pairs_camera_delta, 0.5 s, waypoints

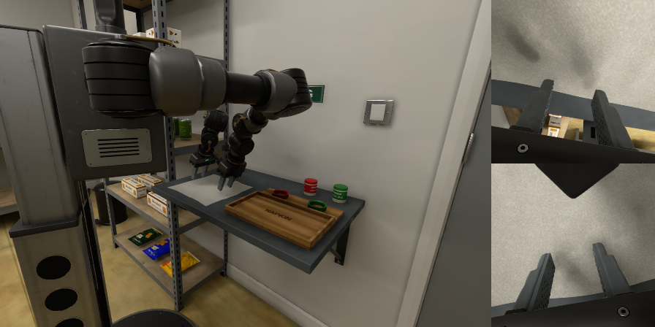R -84 91 941, -33 80 50, 67 -18 72, 43. L -216 55 1056, -33 80 51, -67 18 -72, 43. Base. Camera 377, 3 -96 -27

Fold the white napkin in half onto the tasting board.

R: position x=-1 y=+23 z=+6 rotation rx=+0.1 ry=+0.4 rz=+0.1 | L: position x=-1 y=+24 z=+6 rotation rx=+0.0 ry=+0.1 rz=-0.2 | base forward=+0 left=+0 turn_left=+0.0
